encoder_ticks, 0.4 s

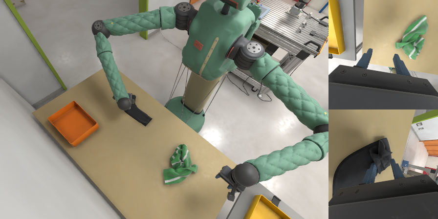R joints 79 42 -110 106 95 -103 120, 580 -250 840, -54 -40 -74, -60 -44 67, 41. L joints 80 78 -81 108 -92 90 -150, 677 546 1070, 0 -1 -100, 0 -100 1, 60. Torso joints 750. Base. Camera 1015 334 1924, -44 -27 -86, -66 74 10
2949,2526,798,3253,3125,876,3416,41,2962,2936,1131,3281,1002,3074,346,60,750,0,0,2048

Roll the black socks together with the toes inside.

2979,2577,809,3326,3075,958,3426,41,2963,2936,1132,3283,1002,3075,347,60,749,0,0,2048
